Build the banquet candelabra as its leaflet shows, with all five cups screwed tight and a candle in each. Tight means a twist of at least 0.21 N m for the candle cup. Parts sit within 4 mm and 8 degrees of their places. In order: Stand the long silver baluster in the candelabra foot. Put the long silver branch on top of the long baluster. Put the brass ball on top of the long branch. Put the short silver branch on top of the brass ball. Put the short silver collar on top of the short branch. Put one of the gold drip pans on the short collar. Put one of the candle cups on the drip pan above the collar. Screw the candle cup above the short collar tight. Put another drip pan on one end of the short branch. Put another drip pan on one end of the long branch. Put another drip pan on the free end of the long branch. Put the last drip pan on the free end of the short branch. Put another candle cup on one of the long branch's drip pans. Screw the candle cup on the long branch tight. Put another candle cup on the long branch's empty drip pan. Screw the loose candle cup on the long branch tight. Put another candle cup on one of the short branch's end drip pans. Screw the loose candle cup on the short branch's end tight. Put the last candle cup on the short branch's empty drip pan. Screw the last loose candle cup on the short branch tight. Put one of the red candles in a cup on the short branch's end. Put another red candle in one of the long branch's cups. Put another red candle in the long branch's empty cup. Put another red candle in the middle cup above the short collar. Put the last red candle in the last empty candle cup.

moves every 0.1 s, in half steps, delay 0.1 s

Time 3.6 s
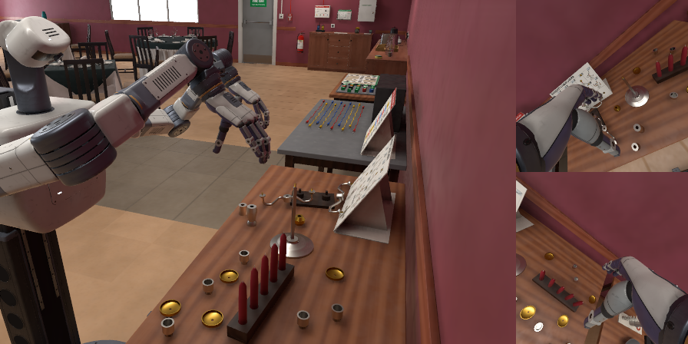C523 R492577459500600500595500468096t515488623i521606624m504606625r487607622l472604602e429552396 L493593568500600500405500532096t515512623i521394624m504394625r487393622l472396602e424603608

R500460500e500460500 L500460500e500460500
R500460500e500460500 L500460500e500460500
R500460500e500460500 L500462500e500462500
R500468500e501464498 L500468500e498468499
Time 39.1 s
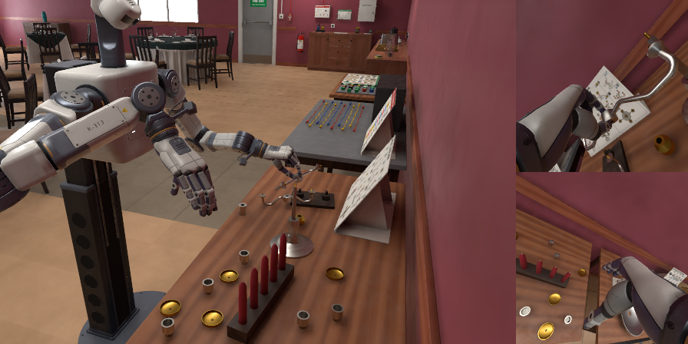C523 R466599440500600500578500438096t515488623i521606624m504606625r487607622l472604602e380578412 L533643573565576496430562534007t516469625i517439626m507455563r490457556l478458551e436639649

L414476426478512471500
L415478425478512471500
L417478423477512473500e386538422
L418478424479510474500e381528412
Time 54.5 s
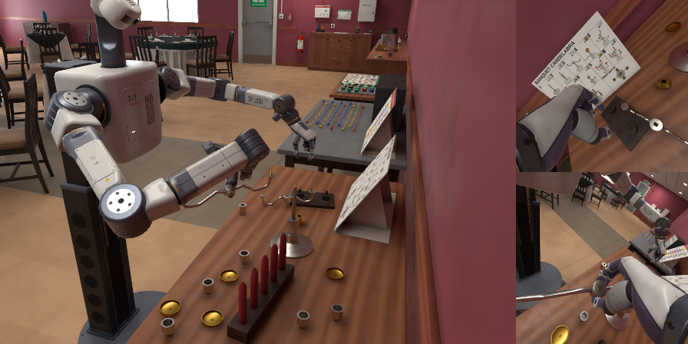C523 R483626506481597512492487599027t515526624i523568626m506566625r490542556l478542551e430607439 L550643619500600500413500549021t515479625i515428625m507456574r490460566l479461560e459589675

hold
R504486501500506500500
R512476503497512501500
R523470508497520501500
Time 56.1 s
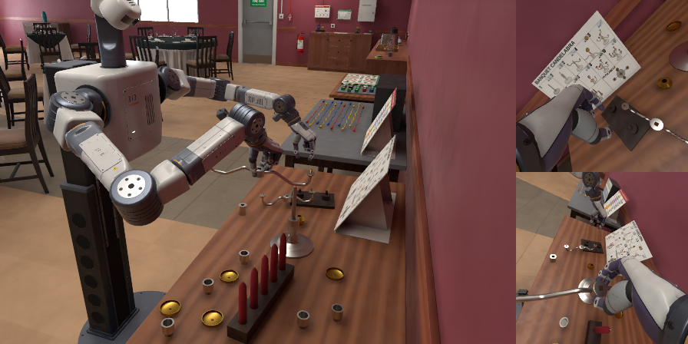C523 R505614517491599515570496571026t514526624i525567625m506566625r490542556l478542551e437599441 L550643619500600500413500549021t515479625i515428625m507456574r490460566l479461560e459589675

R524492514496540499500
R523492515496540499500
R523492515494540501500
R523492515496540502500
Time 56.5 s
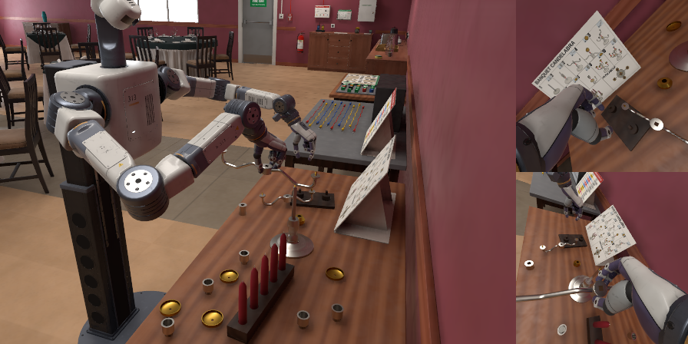C523 R510614519495599513588498548026t515526624i525567625m506566625r490542556l478542551e441597444 L550643619500600500413500549021t515479625i515428625m507456574r490460566l479461560e459589675

R526492515497540501500
R526496515496540499500
R528494516496540499500
R527496518496540499500
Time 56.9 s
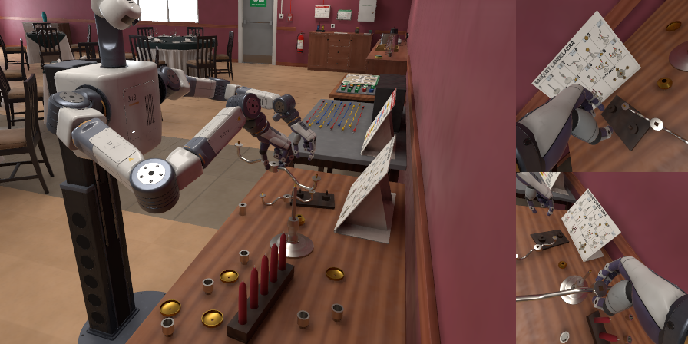C523 R516613523498599512598500521026t515526624i525567625m506566625r490542556l478542551e446595450 L550643619500600500413500549021t515479625i515428625m507456574r490460566l479461560e459589675

R530496520494540501500t504523493
R533496522494540501500
R538498523496540499500
R543502526496540499500
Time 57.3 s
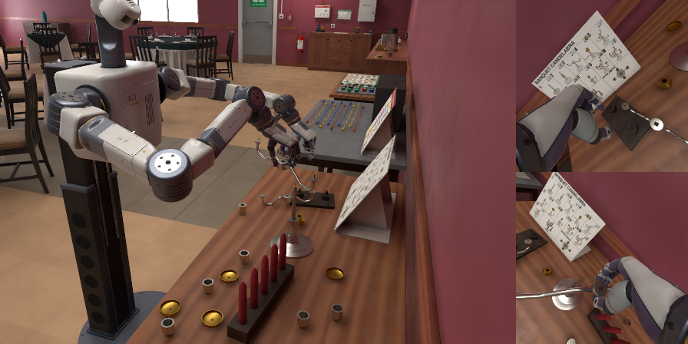C523 R523613527500600509600501492025t516526624i525567625m506566625r490542556l478542551e453593460 L550643619500600500413500549021t515479625i515428625m507456574r490460566l479461560e459589675

R544506527494538501500e535478564
R541514525496532499500
R534522520496526499500
R519524510498516499500
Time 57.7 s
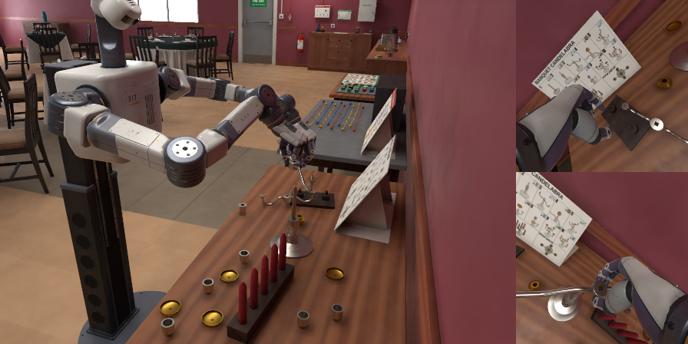C523 R532616532501600505595501468025t516526624i525567625m506565625r490542556l478542551e459590472 L550644619500600500413500549021t515479625i515428625m507456574r490460566l479461560e459589675

R507522504500508500500
R500514500 L498498499
hold
hold
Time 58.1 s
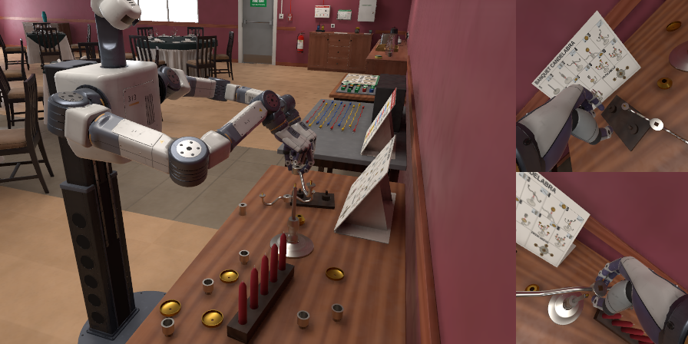C523 R533620532501600505594501465025t516526624i525567625m506565625r490542556l478542551e459592474 L549643618500600500413500549021t515479625i515428625m507456574r490460566l479461560e459589675

hold
R497506501500496500500
R497514501503492499500
R496522499503490499500
R496526499503488499500
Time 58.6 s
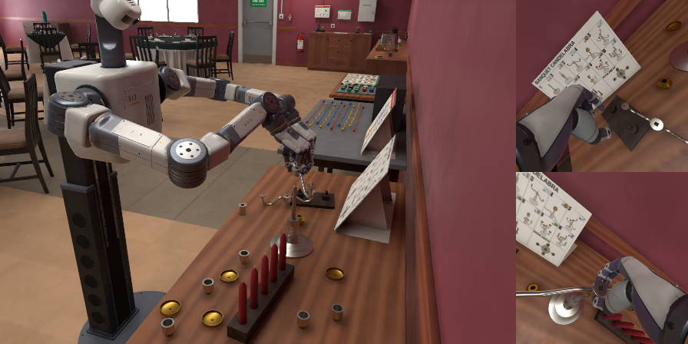C523 R533622533501600506595501468025t516526624i525567625m506565625r490542556l478542551e458594472 L550643619500600500413500549021t515479625i515428625m507456574r490460566l479461560e459589675

R497528501503490499500
R497526501
R499520502
R499516502
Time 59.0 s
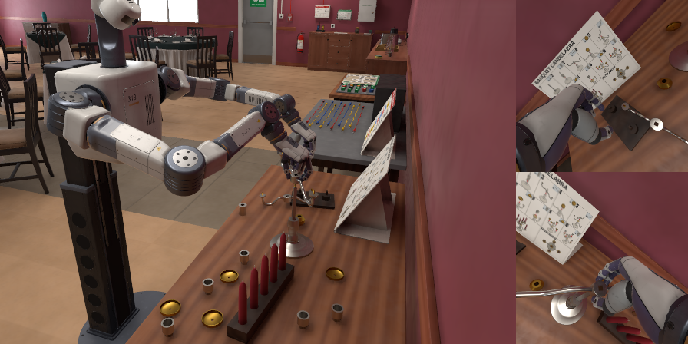C523 R532628533501600508596501474025t516526624i525567625m505565625r490542556l478542551e457598471 L550643619500600500413500549021t515479625i515428625m507456574r490460566l479461560e459589675

R500512500
R500510500
R500510500
R498512499
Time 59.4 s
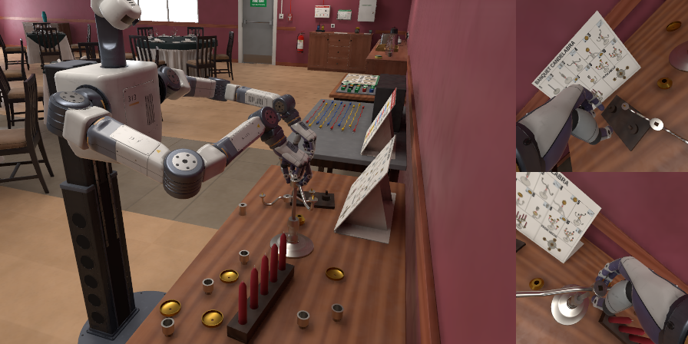C523 R532631533501600508596501474025t516526624i525567625m505565625r490542556l478542551e456599471 L549643619500600500413500549021t515479625i515428625m507456574r490460566l479461560e459589675

R498512499
R500510500t501523493i497486496m501492497
R500506500
hold
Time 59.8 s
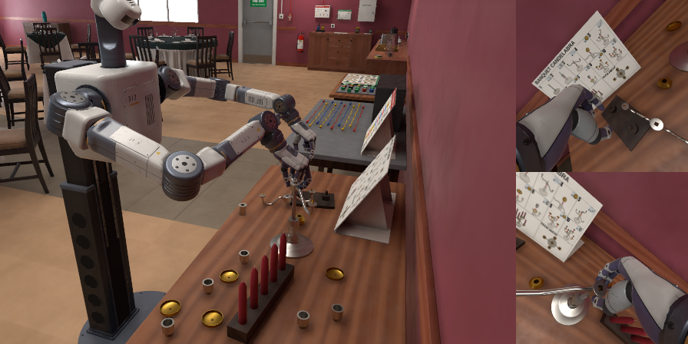C523 R532634533501600508596501473025t516526624i524567625m506565625r490542556l478542551e455601471 L550643619500600500413500549021t515479625i515428625m507456574r490460566l479461560e459589675

hold
hold
R498504499504500501500
R498512499510500499500e491508484
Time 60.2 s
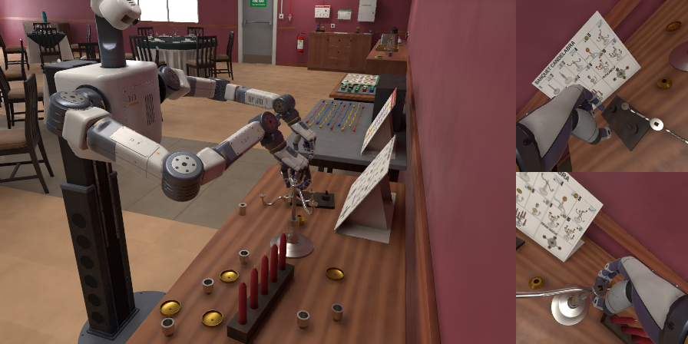C523 R532635533501600508596501473025t516526624i524567626m506566625r490542556l478542551e455601471 L549643619500600500413500549021t515479625i515428625m507456574r490460566l479461560e459589675

R498522496517500497500
R498532496522500493500
R497542493527500492500
R497548493530500491500
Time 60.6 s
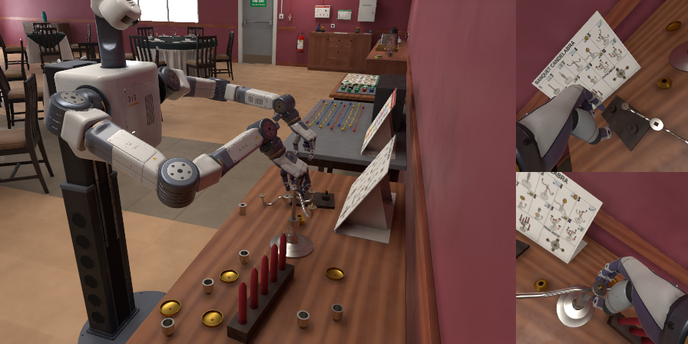C523 R532640532504598520596501474026t516526624i524567626m506566625r490542556l478542551e450607466 L549643619500600500413500549021t515479625i515428625m507456574r490460566l479461560e459589675

R497548493532500492500
R497546493529500493500
R499536494523500494500
R498530496518500495500
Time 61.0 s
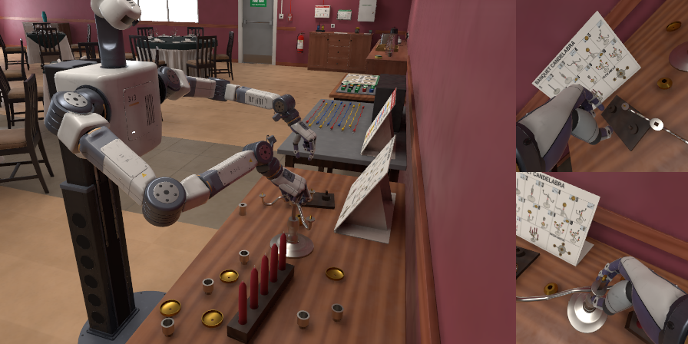C523 R532649532510591540596501474026t516526624i524567626m507566625r490542556l478542551e442617462 L550643619500600500413500549021t515479625i515428625m507456574r490460566l479461560e459589675

R498528496512500496500
R499530497e487512498
R499534497503500499500e492508502
R498538499e492510504
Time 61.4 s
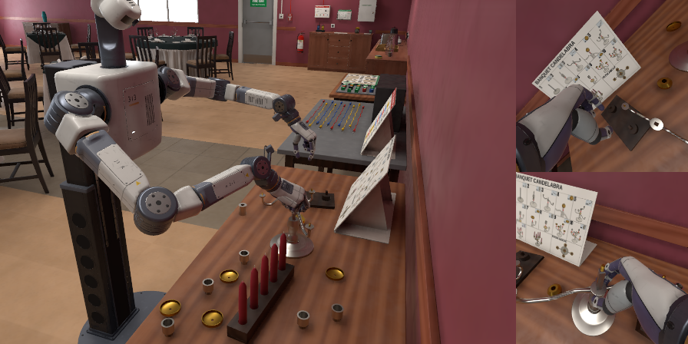C523 R532655532512588546597501474026t516526624i524567626m507566625r490542556l478542551e439620461 L549643619500600500413500549021t515479625i515428625m507456574r490460566l479461560e459589675

R498530499e495510504
R498518499500498500500
R501508498500488500500
R501502498500478500500
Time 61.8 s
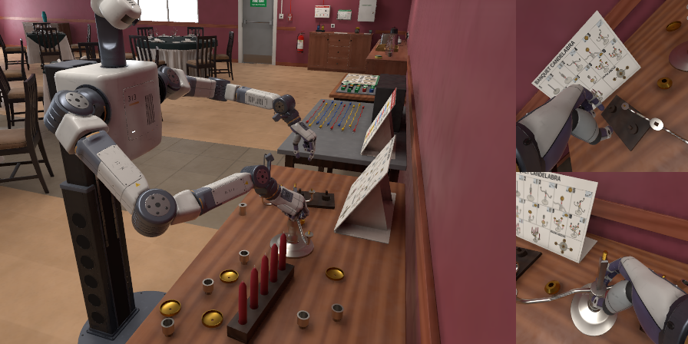C523 R532661532511588547597501475026t516526624i524567626m507566625r490542556l478542551e438621462 L549643619500600500413500549021t515479625i515428625m507456574r490460566l479461560e459589675

R504500498502472501500
R504498498502472501500
R501498498500482500500
Rt497523493i498486496m500492498
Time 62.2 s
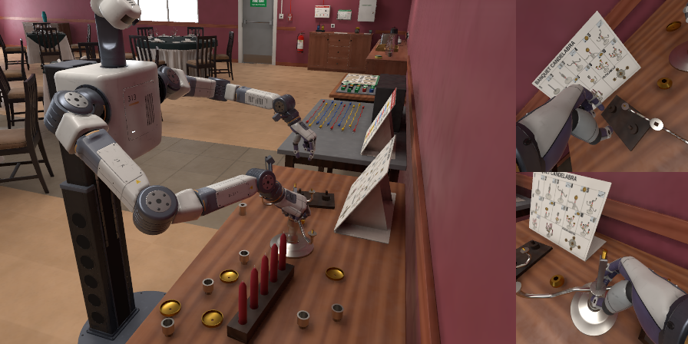C523 R532661532502588548600501493026t519525625i524567626m507566624r490542556l478542551e440617460 L549643619500600500413500549021t515479625i515428625m507456574r490460566l479461560e459589675

hold
hold
R497498501502508501500
R497498501502518501500t495524492
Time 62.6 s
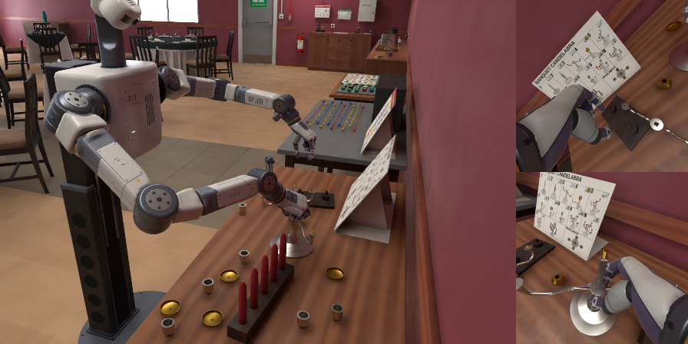C523 R532661532503588548600501491026t518525625i524567626m507566625r490542556l478542551e440618460 L550643619500600500413500549021t515479625i515428625m507456574r490460566l479461560e459589675

R497498501500522500500
R496498499500522500500
R497500498500524500500
R497500498500522500500
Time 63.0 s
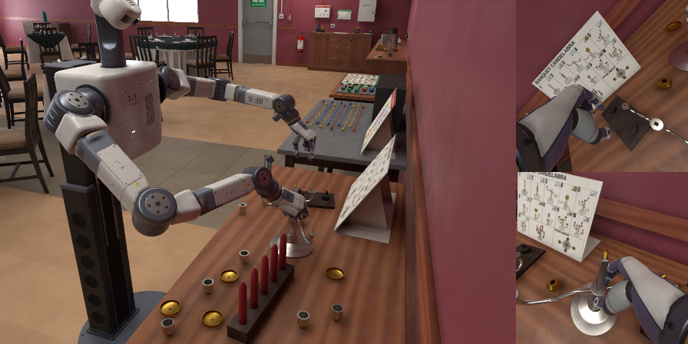C523 R532661532511588547597501474026t514526624i524567626m507567625r490542556l478542551e438622462 L549643619500600500413500549021t515479625i515428625m507456574r490460566l479461560e459589675

R497498498500514500500t501522493
R499498497
hold
hold
R499500497
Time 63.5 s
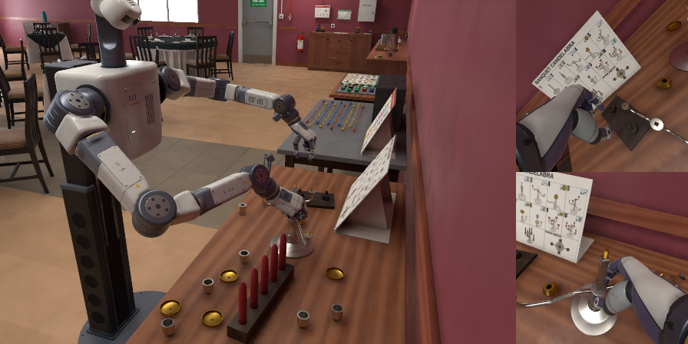C523 R532661532514588546595502468026t514526624i524567626m507567625r490542556l478542551e438623464 L549643619500600500413500549021t515479625i515428625m507456574r490460566l479461560e459589675

R499504497t501517495i498489497m500493498
Rt500506499i499496499m500497499
Rt500499500i500501500m500501500
Rt500497500i500503500m500503500
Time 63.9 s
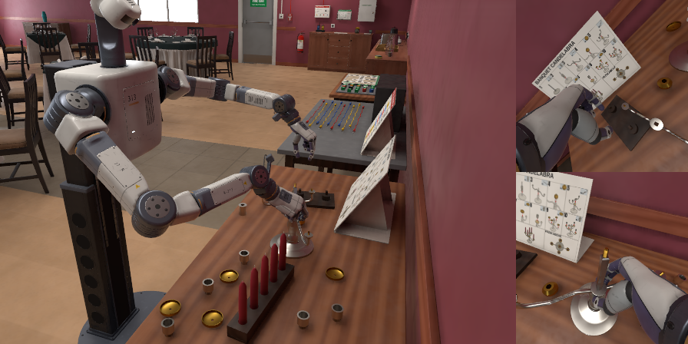C523 R532662532514588546595501468028t514525625i524568626m507568625r490542556l478542551e438623464 L549643619500600500413500549021t515479625i515428625m507456574r490460566l479461560e459589675

Rt500495500i500505500m500505500
Rt500490500i499511499m500511500r500500503l500498504
Rt501492500i499508499m500508500r500499503l500499503
Rt501496500i500504500r500498507l501498506
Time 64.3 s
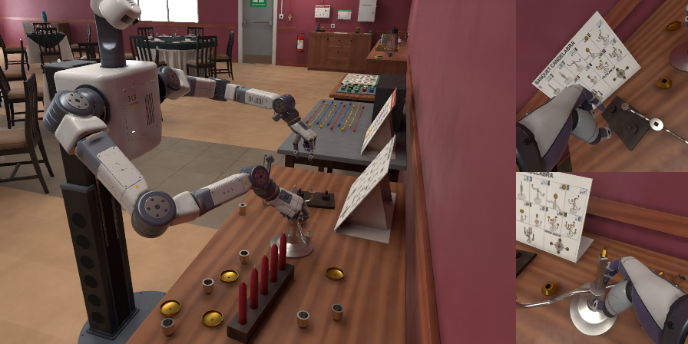C523 R532662532514588546595501468047t514516625i524578625m507577626r490542558l478540553e438623463 L549643618500600500413500549021t515479625i515428625m507456574r490460566l479461560e459589675

Rr500499504l501500503
Ri500499500m499500500l500500503
Rr500500502l500500502
hold
Rr500500502
Rr500500502l500500501
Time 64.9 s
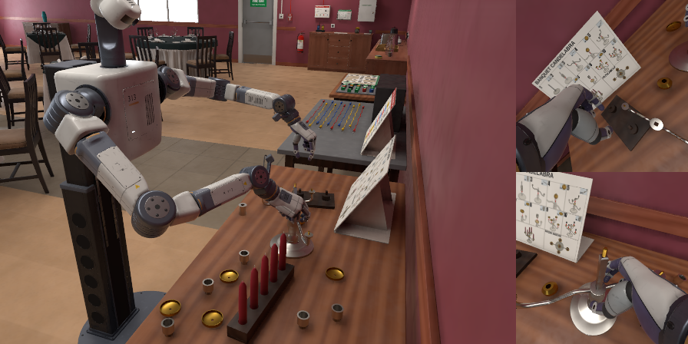C523 R532662532514588546595501468047t515516625i524578625m506578626r490541565l478540559e438623463 L549643619500600500413500549021t515479625i515428625m507456574r490460566l479461560e459589675

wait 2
R499488494
R496474488e502486479
R493458478l501499501
R490450472
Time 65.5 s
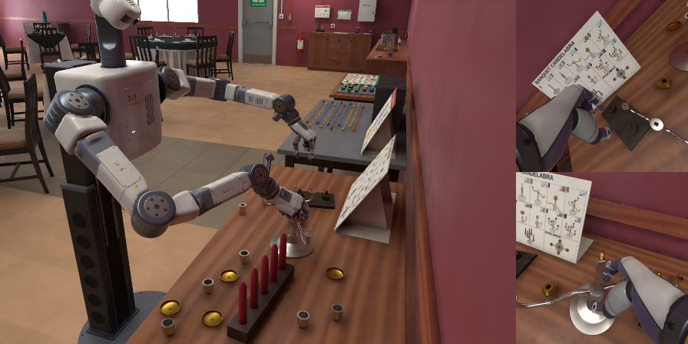C523 R531658530514588546595501468047t515516625i524578625m506578626r490541565l478540559e438621460 L549643619500600500413500549021t515479625i515428625m507456574r490460566l479461560e459589675

R487442462499500502500
R480436453496500502500
R468434443494500501500r500500501
R458434434492500502500e475462436
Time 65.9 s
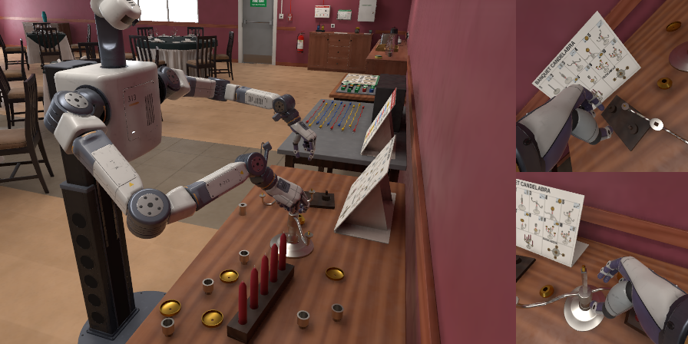C523 R528646522514589544595501468047t515516625i524578625m506578626r490541566l479539560e435616451 L549643619500600500413500549021t515479625i515428625m507456574r490460566l479461560e459589675

R449438428491498503500
R447440424489498505500
R445446423488500507500
R444448422487500506500
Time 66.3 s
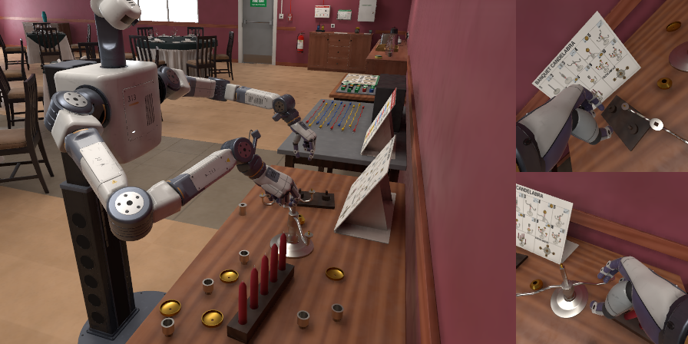C523 R517633506512592538595501468047t515516625i524578625m506578626r490541566l479539560e428608438 L549643618500600500413500549021t515479625i515428625m507456574r490460566l479461560e459589675

R443452424485498504500
R441452423482500505500e454450446
R439452421481500507500
R440456424481500507500
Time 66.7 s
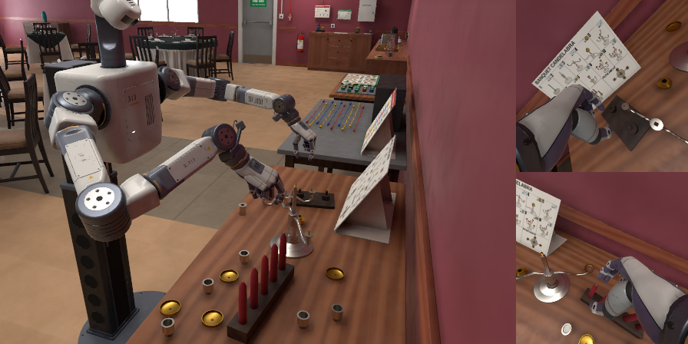C523 R505623490509596527595500468047t515516625i524578625m506578626r490541566l479539560e418599426 L549643619500600500413500549021t515479625i515428625m507456574r490460566l479461560e459589675

R439458421483500508500
R439458421483500508500
R439460421483500508500
R439460421484498506500
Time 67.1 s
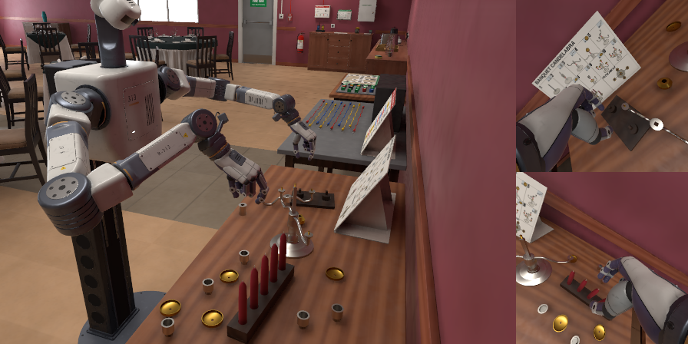C523 R492614473505599515595500468047t515516625i524578625m506578626r490541566l479539560e406590418 L549643619500600500413500549021t515479625i515428625m507456574r490460566l479461560e459589675

R437462422487498506500
R437462422488500504500
R438464423488500504500
R442466425491500503500
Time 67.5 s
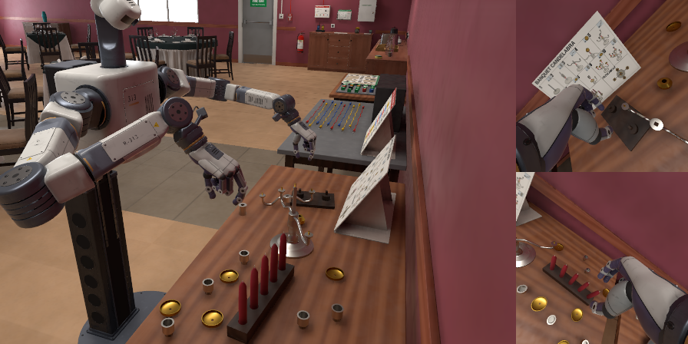C523 R479606456502600505595500468047t515516625i524578625m506578626r490541566l479539560e388582413 L549643619500600500413500549021t515479625i515428625m507456574r490460566l479461560e459589675

R449470435493500503500
R457476445496500502500
R467484459
R477488473499500502500
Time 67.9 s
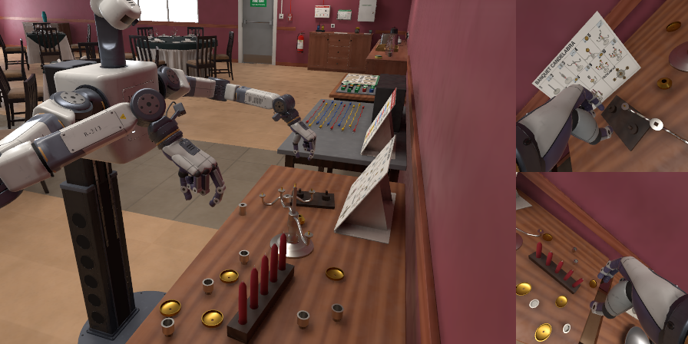C523 R469600443501600501595500468047t515516625i524578625m506578626r490541566l479539560e373576412 L549643619500600500413500549021t515479625i515428625m507456574r490460566l479461560e459589675

R488494485
hold
hold
hold
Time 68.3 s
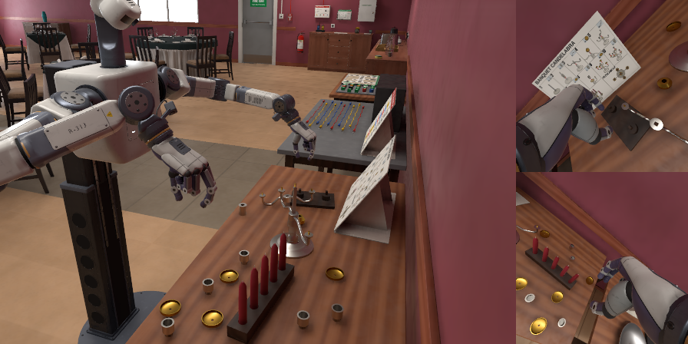C523 R466599440500600500595500469047t515516625i524578625m506578626r490541566l479539560e371575413 L549643619500600500413500549021t515479625i515428625m507456574r490460566l479461560e459589675

hold
Lt500501500i500498500m500500501
Lt500508501i501490501m499500509
Lt500520501i503479502m498486535
Lt500528499i505472499m499463547
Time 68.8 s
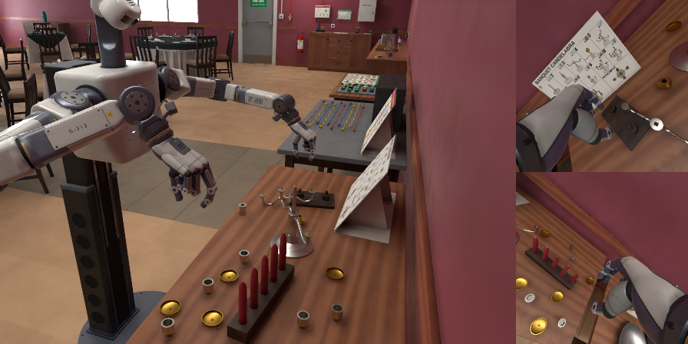C523 R466599440500600500595500468047t515516625i524578625m506578626r490541566l479539560e371575413 L549643619500600500413500549035t515487626i516417627m506456587r490460566l479461560e459589675

Lt500525497i506480498m501442538
Lt500516497i506487497m501456517
Lm501475502
Lm500489499
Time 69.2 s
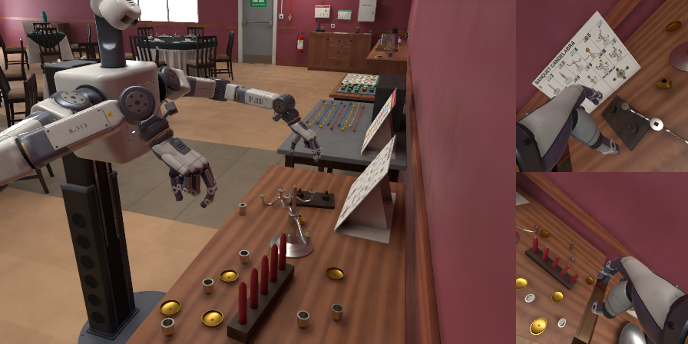C523 R466599440500600500595500469047t515516625i524578625m506578626r490541566l479539560e371575413 L549643619500600500413500549096t515512623i524394624m506400626r490460566l479461560e459589675

hold
hold
L498492492500502500500
L498484482500504500500
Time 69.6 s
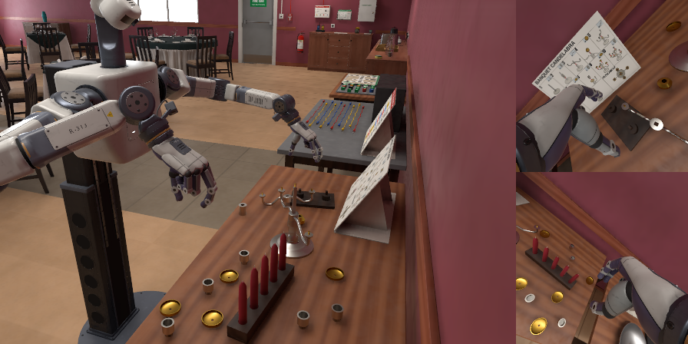C523 R466599440500600500595500469047t515516625i524578625m506578626r490541566l479539560e371575413 L549643618500600500413500550096t515513623i524394624m506394625r490460566l479461560e459589675

L495488463500508500500
L493498445500510500500t500489501i500505501m500507500
L489514426500518500500t500483501i500512501m500513500
L488526413500524500500t500485501i500514501m500513500
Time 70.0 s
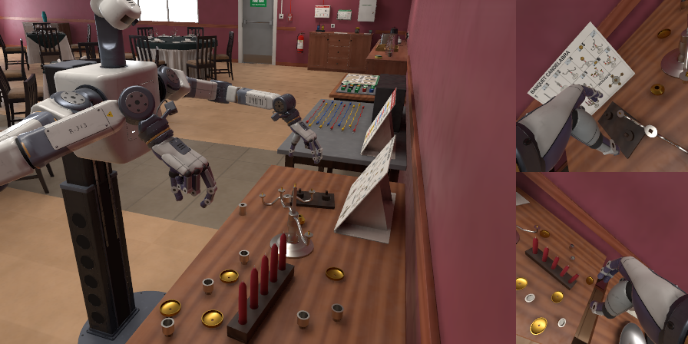C523 R466599440500600500595500469047t515516625i524578625m506578626r490541566l479539560e371575413 L548642607500600500418500557087t515503624i524400625m506401625r490460566l479461560e463593671

L488536410500530500500t500493500i500511500m500506500
L488542413500536500500i500504500m500505501
L489544423500538500500t500496500i499500500m500502500
L490546428500536500500t500500501i500501500m500503500
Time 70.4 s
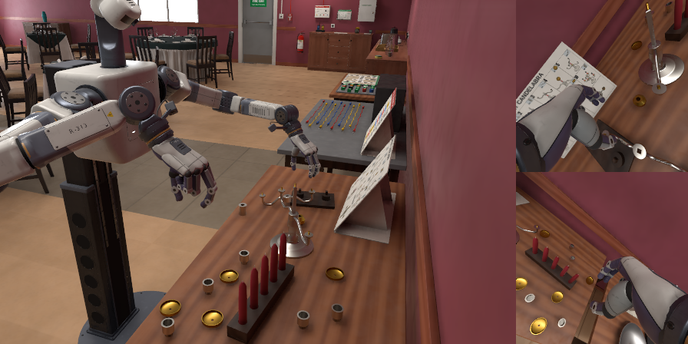C523 R466599440500600500595500468047t515516625i524578625m506578626r490541566l479539560e371575413 L545651589500600500434500575071t515495624i524410626m506409625r490460566l479461560e469602662

L490556428500536500500
L490564428500536500500t500501500
L491572434500532500500
L492578444500526500500e516534451
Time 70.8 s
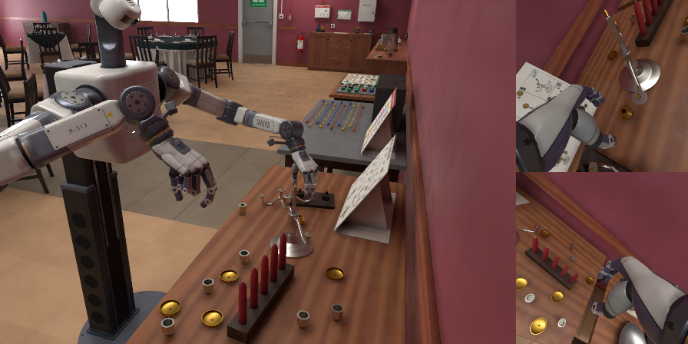C523 R466599440500600500595500468047t515516625i524578625m506578626r490541566l479539560e371575413 L543664575500600501455499589069t515495625i524411625m506410625r490460566l479461560e474611651

L494574462498518499500
L497564479498512499500
L498550492500506500500
L499536497
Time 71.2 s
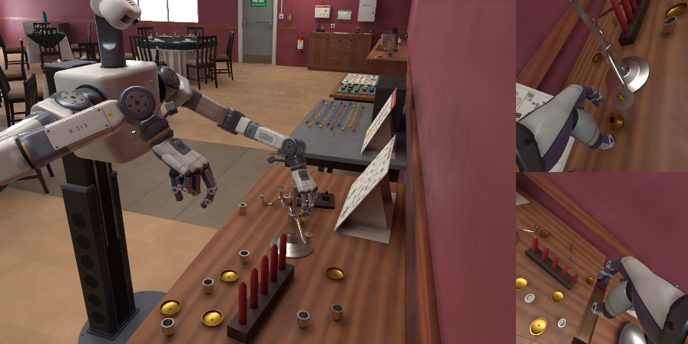C523 R466599440500600500595500469047t515516625i524578625m506578626r490541566l479539560e371575413 L543677569500600500464500593069t515495624i524411625m506411625r490460566l479461560e475617644

L500520500
hold
hold
hold
L499506502
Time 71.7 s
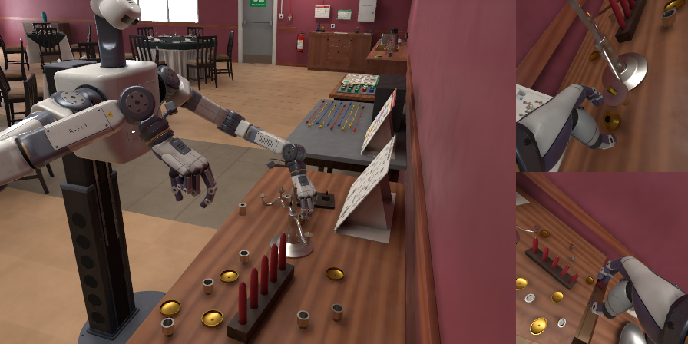C523 R466599440500600500595500469047t515516625i524578625m506578626r490541566l479539560e371575413 L543680569500600500464500593069t515495624i524411625m506411625r490460566l479461560e475618644

L499516502
L500524500
L500528500
L500524500
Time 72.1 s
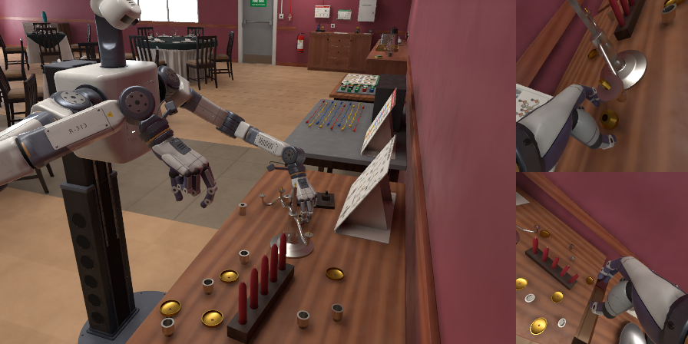C523 R466599440500600500595500468047t515516625i524578625m506578626r490541566l479539560e371575413 L542684569500600500464500593069t515495624i524411625m506411625r490460566l479461560e474619643

L500518500
L500510500
hold
hold
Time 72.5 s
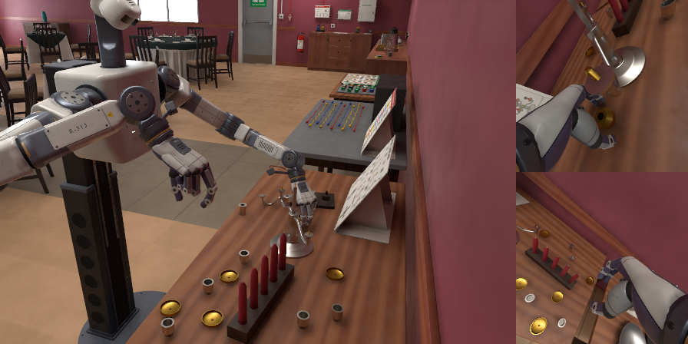C523 R466599440500600500595500469047t515516625i524578625m506578626r490541566l479539560e371575413 L542687569500600500464500593069t515495624i524411625m506411625r490460566l479461560e474620642

Lt500495500i500505500m500505500
L500500500
Lt500495500i500505500m500505500
Lt500495500i500505500m501505500
Lt500495500i500505500m501505500
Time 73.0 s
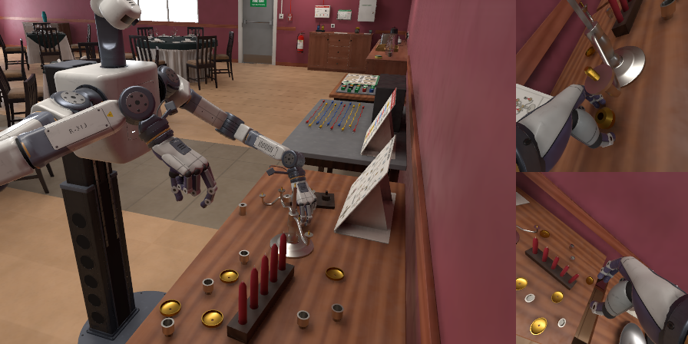C523 R466599440500600500595500469047t515516625i524578625m506578626r490541566l479539560e371575413 L542687569500600500464500593058t515490624i524417625m506417625r490460566l479461560e474620642

Lt500496500i500505500m500505500
Lt500496500i500505500m500505500
Lt500496500i500505500m500505500
Lt500496500i500505500m500505500
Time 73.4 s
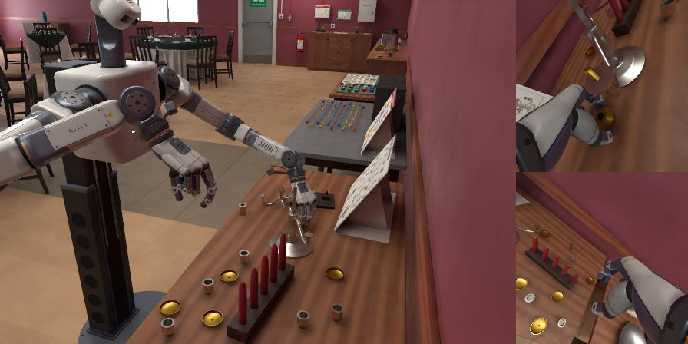C523 R466599440500600500595500469047t515516625i524578625m506578626r490541566l479539560e371575413 L542687569500600500464500593046t515484624i524424626m506423625r490460566l479461560e474620642

Lt500496500i500506500m500505500
Lt500496500i500505500m500505500
Lt500496500i500506500m500505500
Lt500501500i500501500m500502500
Lt500495499i499503499m500502499r500500499
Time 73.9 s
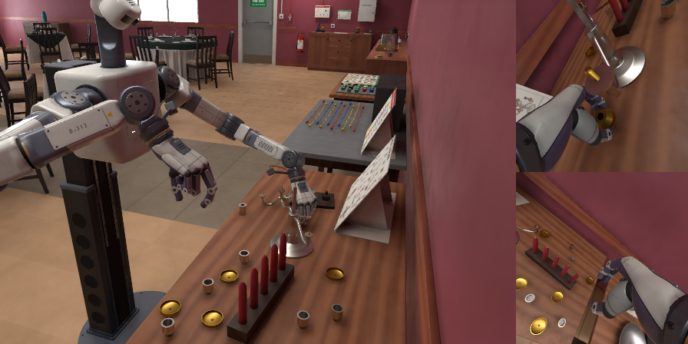C523 R466599440500600500595500469047t515516625i524578625m506578626r490541566l479539560e371575413 L542687569500600500464500593039t515483625i524429626m506429626r490460566l479461560e474620642

Lt501488498i499505498m500504498r500500497l501499498
Lt501484497i499507498m500506498
Lr500500497l501500497
Li499508499r500500497l500500497
Lt501488498i499507499r500500497
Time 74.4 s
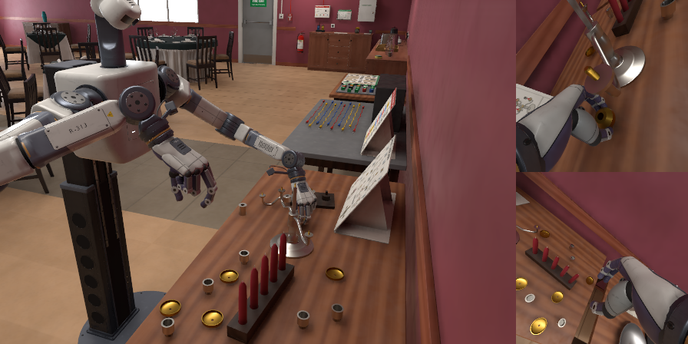C523 R466599440500600500595500469047t515516625i524578625m506578626r490541566l479539560e371575413 L542687569500600500464500593036t515480624i524429625m506429625r490460562l479461556e474620642

Lt501490499i499506499m500504499r500500497l500500498
Lr500500497l501499498
Ll501499498
L500492500r500499497l500499498
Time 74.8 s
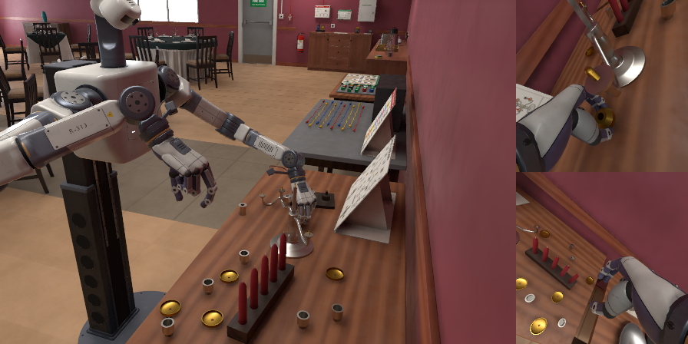C523 R466599440500600500595500469047t515516625i524578625m506578626r490541566l479539560e371575413 L542687569500600500464500593036t515481624i524429625m506429625r490460559l479460554e474620642

L500482500
L500472500
L500472500r499499499l500499499
L500480500
